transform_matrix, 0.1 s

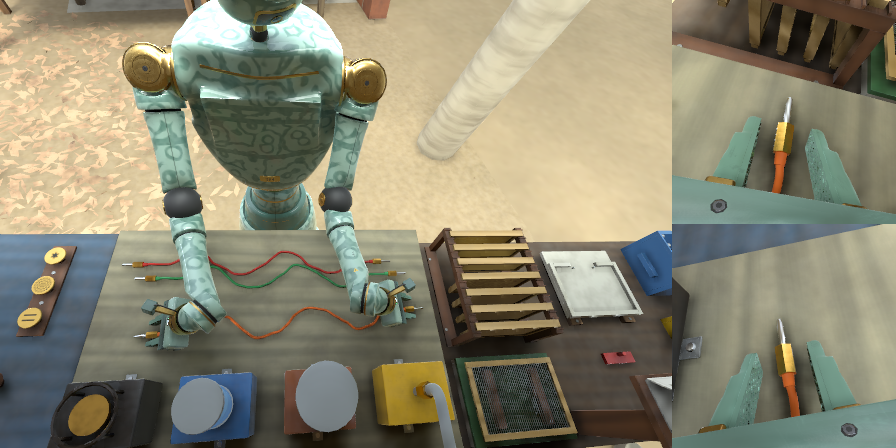R 570 -277 827, 4 -74 -68, -100 -6 0, 40. L 533 389 828, -5 74 -67, 100 5 -3, 40. Base. Camera 764 70 1690, -50 13 -86, 7 99 11
right matrix: 0.042 -0.998 0.040 0.570 -0.674 -0.057 -0.737 -0.277 0.738 0.004 -0.675 0.827; gripper: 0.040
left matrix: -0.015 0.998 -0.055 0.533 0.671 0.051 0.739 0.389 0.741 -0.026 -0.671 0.828; gripper: 0.040
base: 0.000 0.000 0.000

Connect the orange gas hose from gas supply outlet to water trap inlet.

right matrix: 0.046 -0.998 0.044 0.570 -0.675 -0.063 -0.735 -0.279 0.736 0.004 -0.677 0.816
left matrix: -0.022 0.998 -0.054 0.535 0.676 0.055 0.734 0.389 0.736 -0.021 -0.677 0.817
